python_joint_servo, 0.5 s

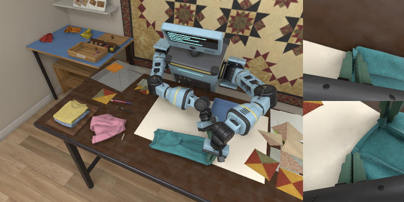R joints 118 -14 -85 72 -117 60 35, 521 268 23, 37 52 -77, 82 -57 1, 3. L joints 141 36 -117 72 -70 75 39, 642 284 19, 9 -6 -99, 15 -99 8, 7. Torso joints 348. Base. Camera 1234 281 900, -65 -35 -68, -46 89 -1
right.servo_j([2.052, -0.240, -1.490, 1.256, -2.049, 1.053, 0.619])
right.gripper.move(0.003)
left.servo_j([2.456, 0.636, -2.039, 1.258, -1.217, 1.306, 0.681])
left.gripper.move(0.007)
torso.move(0.348)
base.move(0.000, 0.000, 0.000)

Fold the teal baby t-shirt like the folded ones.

right.servo_j([2.110, -0.219, -1.439, 1.292, -2.024, 1.109, 0.655])
right.gripper.move(0.000)
left.servo_j([2.515, 0.592, -2.032, 1.236, -1.218, 1.385, 0.734])
